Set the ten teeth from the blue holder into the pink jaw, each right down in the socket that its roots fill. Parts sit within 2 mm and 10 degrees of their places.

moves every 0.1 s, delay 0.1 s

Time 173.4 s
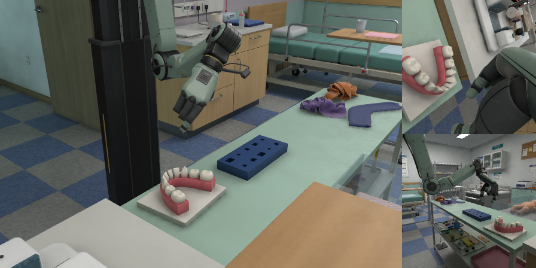C525 R494608495459590515473504404029t520523648i520590650m508553589r487548579e474587580

done
